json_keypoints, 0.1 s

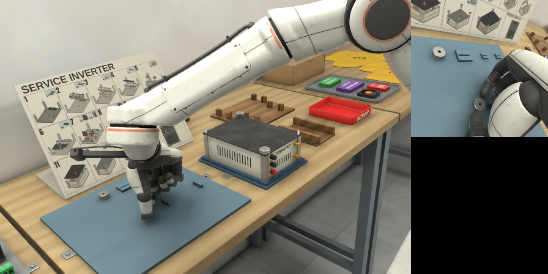R 660 278 0, 0 0 -100, 63 -78 0, 19, tips 24 38 155, 24 96 157, 9 62 105, -14 57 94, -30 55 84. Base. Camera 58 753 512, 60 -68 -42, -77 -64 -7
{"arm": {"points": [660.1, 278.1, 120.4, 647.7, 293.2, 0.4, 672.2, 263.0, 0.4], "thumb": [23.6, 38.5, 154.7], "index": [23.8, 95.8, 156.7], "middle": [9.2, 61.7, 104.9], "ring": [-14.2, 56.9, 94.0], "little": [-30.1, 55.4, 84.5]}, "base": [0.0, 0.0, 0.000]}

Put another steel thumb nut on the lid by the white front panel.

{"arm": {"points": [659.9, 278.3, 117.4, 647.8, 293.6, -2.6, 672.4, 263.4, -2.6], "thumb": [23.6, 38.2, 154.7], "index": [23.6, 95.8, 156.6], "middle": [9.2, 61.7, 105.1], "ring": [-14.3, 56.9, 93.7], "little": [-29.6, 55.4, 84.2]}}
